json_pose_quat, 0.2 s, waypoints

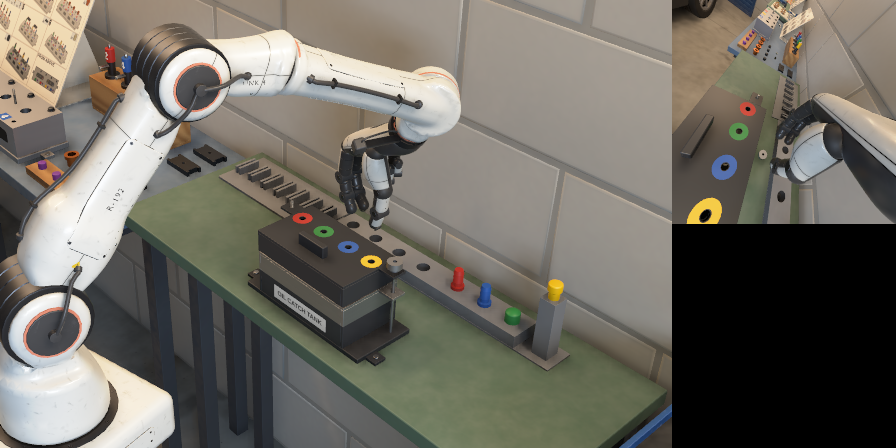R 659 -116 143, 0 -1 -100, 44 90 -1, 38, tips 21 37 177, 34 96 178, 9 96 177, -14 57 93, -30 55 85. Base. Camera -577 -896 1059, 69 47 -54, 57 -82 2
{"arm": {"position": [0.659, -0.116, 0.143], "rotation": [0.000, 0.224, 0.975, -0.003], "gripper": 0.038, "thumb": [0.021, 0.037, 0.177], "index": [0.034, 0.096, 0.178], "middle": [0.009, 0.096, 0.177], "ring": [-0.014, 0.057, 0.093], "little": [-0.030, 0.055, 0.085]}, "base": [0.000, 0.000, 0.000]}

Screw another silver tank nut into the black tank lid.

{"arm": {"position": [0.668, -0.105, 0.111], "rotation": [0.002, 0.171, 0.985, 0.001], "thumb": [0.021, 0.037, 0.176], "little": [-0.030, 0.056, 0.084]}}
